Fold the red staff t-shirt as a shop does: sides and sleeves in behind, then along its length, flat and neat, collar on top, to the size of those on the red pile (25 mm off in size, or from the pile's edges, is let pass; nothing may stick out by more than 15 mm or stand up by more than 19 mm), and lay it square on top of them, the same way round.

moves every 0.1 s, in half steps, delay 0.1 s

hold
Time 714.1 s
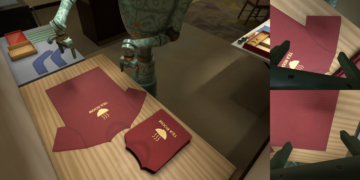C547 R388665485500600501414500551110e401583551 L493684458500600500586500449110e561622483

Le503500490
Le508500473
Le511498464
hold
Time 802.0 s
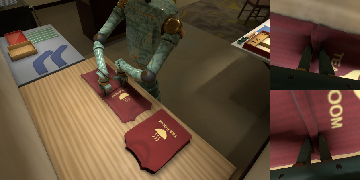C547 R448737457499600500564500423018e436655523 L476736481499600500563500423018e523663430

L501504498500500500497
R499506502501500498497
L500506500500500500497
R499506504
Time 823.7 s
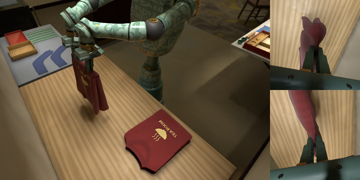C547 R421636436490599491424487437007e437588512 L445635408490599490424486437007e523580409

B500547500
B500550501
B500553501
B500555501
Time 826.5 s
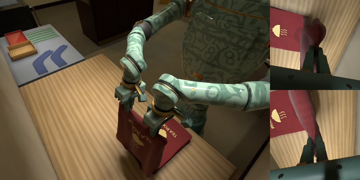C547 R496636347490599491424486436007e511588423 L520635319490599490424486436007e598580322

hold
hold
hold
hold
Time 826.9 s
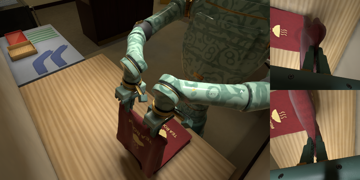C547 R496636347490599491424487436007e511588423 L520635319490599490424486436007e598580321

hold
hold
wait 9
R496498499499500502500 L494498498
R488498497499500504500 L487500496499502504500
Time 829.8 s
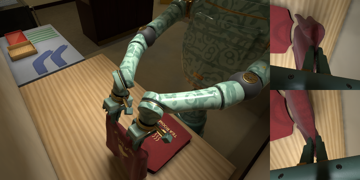C547 R481650341478596481425471441007e516593420 L503649312478596482425471441007e587589335

hold
hold
hold
hold
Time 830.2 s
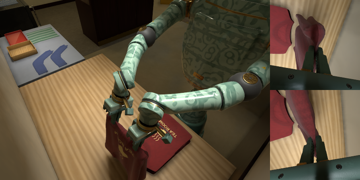C547 R481650341478596481425471441007e516593420 L504649312478596481425471441007e587589335

hold
hold
hold
R500498500
hold
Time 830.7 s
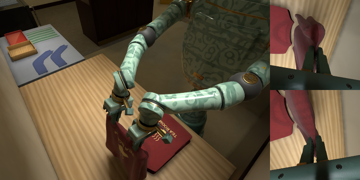C547 R481650341478596481425471441007e516593420 L504649312478596481425471441007e587589335

hold
hold
hold
hold
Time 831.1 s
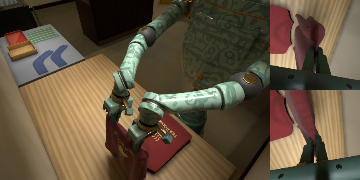C547 R481650341478596481425471441007e516593420 L504649312478596481425471441007e587589335

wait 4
R505498504500502500500 L503498503
R508500507 L508500507498500501500
R516502511499502502500 L515502513
R522502517 L523502519
R531504524497500503500 L532506524499500502500
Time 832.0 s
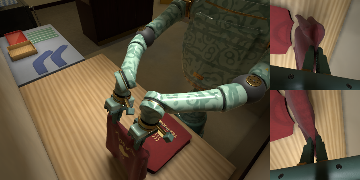C547 R483651342477596481424470442007e514595422 L505649313477595480425470441007e590589332

R538510528 L538508528497500503500e540498458
R541512531497500503500 L543512531497500503500
R543514531 L544514534499500504500
R543518531498500501500 L544518534
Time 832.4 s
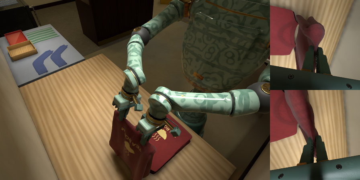C547 R490653347475595479425467442007e509599431 L512651319475594478426467442007e598589324

R543518531498500501500e486514533 L543518531499500502500
R539520530497500503500e487512530 L539520530498500501500
R537524530 L537522530497500503500
R537528530499500502500 L537526530
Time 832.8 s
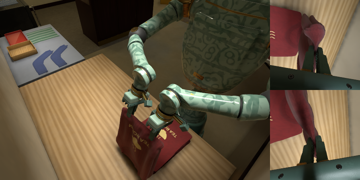C547 R499657354473594477426465443007e506602438 L521656325473594477426465442007e604591319

R536528527499500504500 L537528530499500502500
R536534527 L537532530499500502500
R534536527498500501500 L534534527498500501500
R534538527498500501500 L533536529498500501500
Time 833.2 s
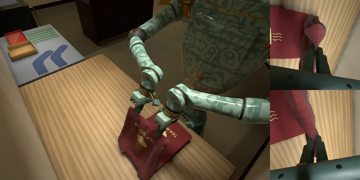C547 R506663360471593477427463443007e506607443 L528662332472593476427463442007e609595316

R532538526 L533538529
R534540527499500502500 L534538527499500504500
R534540527499500504500 L534540525
R532540524497500503500 L534540527497500503500e510520503
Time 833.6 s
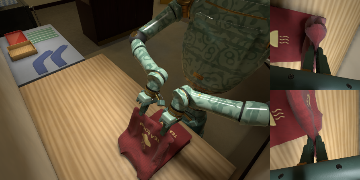C547 R513672366470592475427462443007e507612447 L535670337470592475428461443007e612600316

R532540526 L534540527
R532540526498500501500 L533540529
R534540527497500503500 L532538526499502502500
R536540525 L534538527497500503500
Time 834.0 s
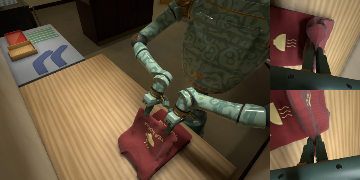C547 R520680371469591474428459444007e509618451 L542679343469591473428459443007e614605317

R534538525499500504500 L534536527497500503500
R532536526497500503500 L534536527497500503500
R532536526497500503500 L534538527497500503500
R534538527497500503500 L534538527497500503500
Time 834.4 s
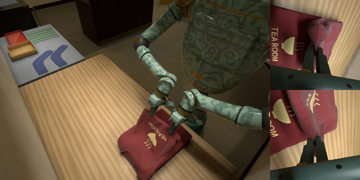C547 R527688376467590472429457445007e512623454 L549687348467590472429457444007e617611319

R532538524496500505500 L532536526496500505500
R532538524 L532538526
R532540526497500503500 L532538526497502503500
R534540527497500503500 L532538526497502503500
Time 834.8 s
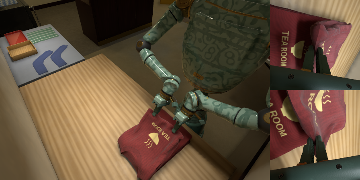C547 R533697382464589470430454446007e516629458 L556696354465589470431454445007e620618322

R532538524497500503500 L534538527497500503500
R532536524497500503500e519518506 L534536527499500504500e511526518
R534536527 L534536527499500504500e509524517
R534538527499500502500 L534536527
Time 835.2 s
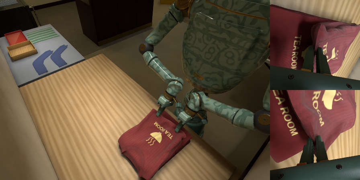C547 R540705387462587468431451447007e520634460 L562704359463587468431451446007e623624326

R534536527 L536534527
R534532527 L534532525
R532530524 L532528524
R527526521 L527524521
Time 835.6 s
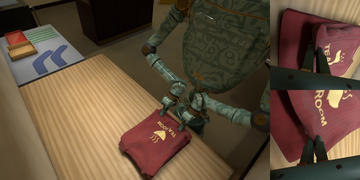C547 R547712393462587468431450447007e525638462 L569712365462587468432450447007e626630330

R520518516 L522518517
R514512510 L513512512
R508508507 L508506507
L503502503
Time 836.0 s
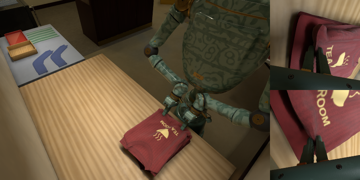C547 R552717396462587468431450447007e528640463 L574716368462587468432450447007e628633333

hold
hold
hold
hold
L502500501
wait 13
R501500502
R503502503498500501500 L502500501
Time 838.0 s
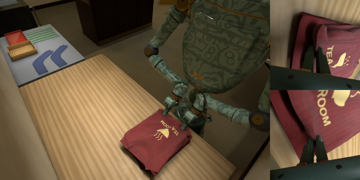C547 R552717397462587468431450447007e529640464 L574716369462587468432450447007e628633333

R505502504 L505502504
R505504506 L509504505499500502500
R507506506499498502500 L509504505
R508506509 L509504505498500501500
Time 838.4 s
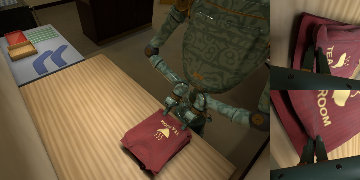C547 R553718397461586467432449447007e529641464 L575717369461586467432450447007e629634333

R508506509499500502500 L509504505
R506506508 L508506507
R507506506498500501500 L509506505499500502500e499502504
R507504506498500501500 L511506505
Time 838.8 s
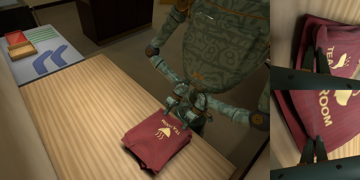C547 R554719399460586467433448447007e531642465 L577718370461586466432448447007e630635334

R508506509 L511506505499500502500
R506506508499500502500 L509506505
R507504506 L507504504
hold
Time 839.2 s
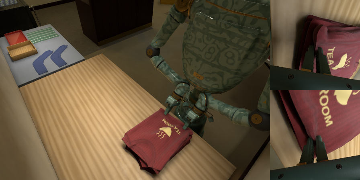C547 R555720400459585465433447448008e532642466 L578719371459585466433447448007e630636335

L504502501500500500500
R501502502
hold
hold
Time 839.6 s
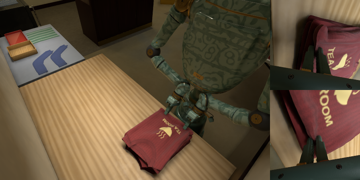C547 R556721401459584465434446448008e532643466 L579720371459584466434446448007e630636335

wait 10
R500500500500500500500 L500500500500500500500
hold
L502500501
hold
R501500502500500500519 L502500501500500500519
hold
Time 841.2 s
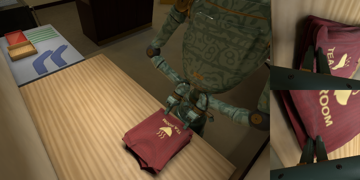C547 R555720400459584465434446448007e532643466 L579719371459584465434446448009e631636335

hold
hold
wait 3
R502500499502500499500 L500498500501500498500
R502500499503500497500 L502496501501500496500
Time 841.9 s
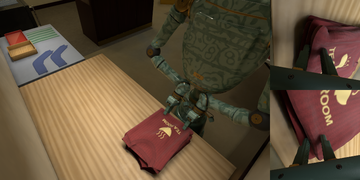C547 R556720401459584465434446448026e532643466 L579720371459584465434446448026e631636335

R504496499504500495500 L501494502504502495500
R504494501504500493500 L503492503504502493500
R503496503507502490500 L505494506507500490500
R505498504510502486500 L507498506510500486500
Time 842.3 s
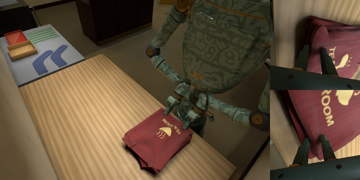C547 R556720401462586467432450447027e531642466 L579718371462586468431450447026e630635334

R507500504513500485500 L507500506513500485500
R508500507513500485500 L507502506513500485500
R508500507513500485500 L508502507513500485500
R508502507513500485500 L508500507510500486500
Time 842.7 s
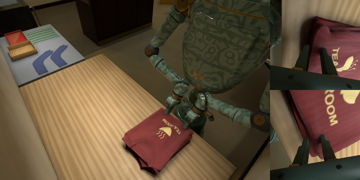C547 R558720402470592475427461443027e529641465 L581719373471592475427462443026e629633332

R510502507510500488500 L508500507510500488500
R512500510507500490500 L512500510509500490500
R512500510507500490500 L512500510507500490500
R512500510507500492500 L512500510507500492500
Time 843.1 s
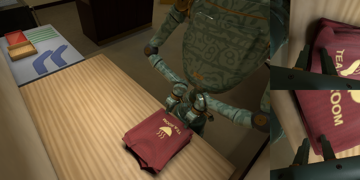C547 R560720404479596483424473441027e528640465 L583719374479596482424473441026e628631331

R512500510506500493500 L510502509506500493500
R512500510506500493500 L512500508506500493500e492494498
R510502507507500492500 L512500508507500492500
R510502507507500490500 L512500510507500490500
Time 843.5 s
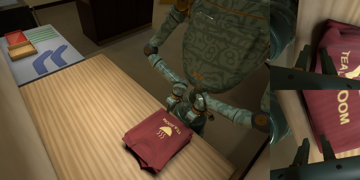C547 R562720406484598487423480440027e528640465 L585719376484598487423480440026e627630330

R510498507507500492500e492494493 L510500509507500490500
R505492506504500495500 L505494504
R503490503503500497500 L502488501503500497500
R502488501503500497500 L500486500
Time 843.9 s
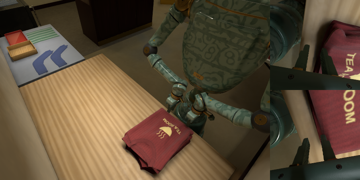C547 R564720407490599491422487439027e527639464 L587719378490599491422487439026e626629329

R500488500 L500488500502500499500
R499488502502500499500 L502488501501500498500
R500488500 L502488501501500498500
R500488500501500498500 L499488502501500498500
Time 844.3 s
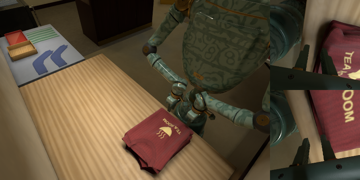C547 R564717407492599493422489438027e526638464 L587716378492599493422489439026e626628328

R500488500501500498500 L499488502
R500488500 L499488502502500499500
R502488501 L500488500
R502488501502500499500 L501488498501500498500
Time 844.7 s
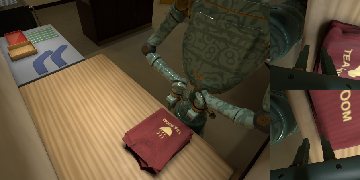C547 R564715407493600494422490438027e525638464 L587713378493600494422491439026e626627327

R502488501 L502488501
R500490500501500498500 L502490501501500498500
R499494502
L500498500
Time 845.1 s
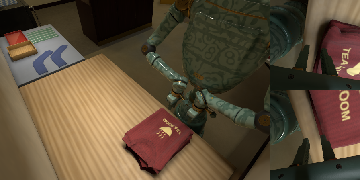C547 R564713407494600495422492438027e524637464 L587711378494600494422492439026e626626326

hold
hold
R494494498500500500540 L498494493500500500540
R484484499501500498540 L496486484502500499540
R467472499503500497540 L493474469503498497540
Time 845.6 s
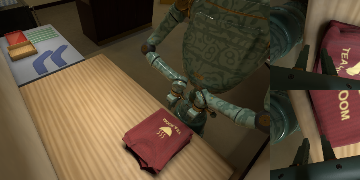C547 R564712407494600495422492438027e523637464 L587711378494600494421492439032e626625326

R454462499503498497540 L490464455503498497540
R444456498503498497540 L487458444503498497538
R435452500506498495540 L487456440504500495500
R434452497506500495540 L485456437504500495500
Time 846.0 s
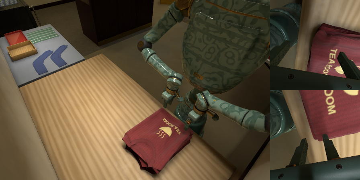C547 R555705407496600497422495438051e517631466 L585704369496600497422495437110e628618319

R511506499499500502540 L501500502500500500500
R540526499497500503520
hold
hold
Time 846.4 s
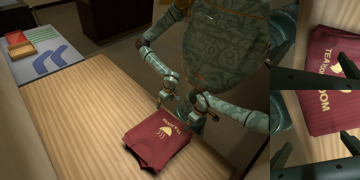C547 R552703407497600497422496437110e515630467 L584702367497600497422496438110e628617318

hold
hold
B500495500
B500485500
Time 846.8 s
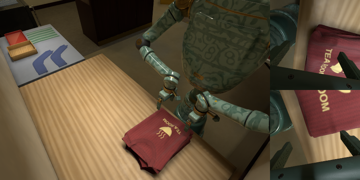C547 R552703407497600497422496437110e515630467 L584702367497600497422496437110e628617318

R499500502 B500473500
B500463500
B500457500
B500454501
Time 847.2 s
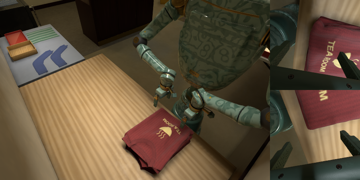C547 R546703414497600497422496437110e509630474 L578702375496600497422496437110e622617326

B500455501
B500459500
B500467500
B500476500
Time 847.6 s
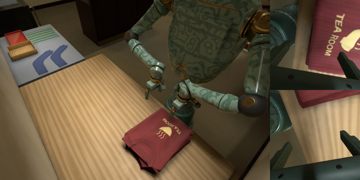C547 R533703429497600497422496437110e496630488 L566702389497600497422496437110e609617340

B500488500
hold
hold
R502494492 L505494491 B500500500
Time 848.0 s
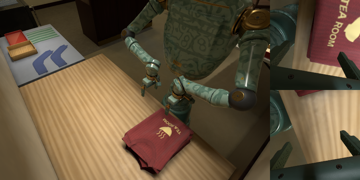C547 R529703434497600497422496437110e492630493 L561702394497600497422496437110e605617345

R497486491 L505488483
R493476481501500498500 L506478466501500498500
R495466469 L511470447
R494458458502500499500 L515464434502500499500
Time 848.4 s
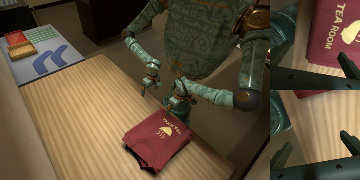C547 R529700431497600497422496437110e492629491 L562699390497600497422496437110e608614342

R490456455502500499500 L515462427502500499500
R486458454502500499500 L513460427503500497500
R484460456502500499500 L511462428
R484460456503500497500 L507464427
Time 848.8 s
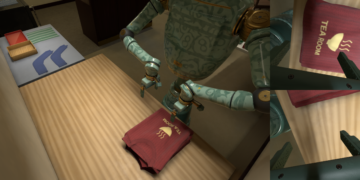C547 R526690421498600499422498437110e490624481 L566690374499600500422499437110e620602334

R484462454 L508466425501500498500
R483464453 L506468425
R480466454 L502468423
R476468453 L500470423
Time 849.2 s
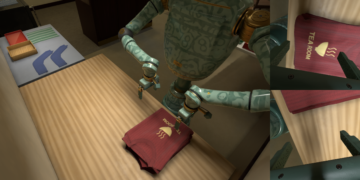C547 R523684412500600500422500437110e489620475 L568684360499600500422500437110e626596332

R474470453 L498472422
R476472453 L497474426
R477476458 L495476434
R484484470 L496482451
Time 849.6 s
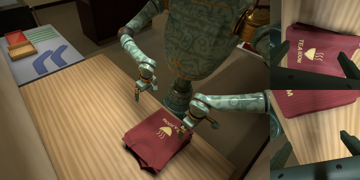C547 R518677402500600501422500437110e489616467 L567678343499600500422500437110e632591331

R488490484 L498490470
R496496493 L498494487
R499498498
hold
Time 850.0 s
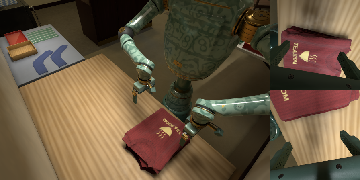C547 R516675397500600501422500437110e490614464 L567675336499600500422500437110e633589331

hold
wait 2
R499500502 L499502502
hold
R499500502
